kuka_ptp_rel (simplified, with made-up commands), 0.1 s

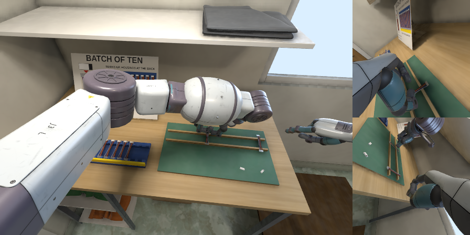R joints 52 93 -55 107 127 -17 -80, 616 -532 90, 41 -10 -91, 57 80 17, 0, tips 44 96 117, 40 136 150, 8 49 80. L joints 102 -2 -102 78 63 -115 156, 674 -138 48, 3 9 -100, -27 -96 -9, 9, tips 24 -37 133, 26 -79 135, 9 -54 93. Torso joints 470. Base. Head 0 46. Camera 202 0 631, 70 0 -72, 0 -100 0

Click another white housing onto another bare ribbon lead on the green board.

L: PTP_REL {A1 0.52, A2 0.70, A3 -0.12, A4 1.22, A5 0.18, A6 1.17, A7 -0.60}
L: GRIP(9.4)
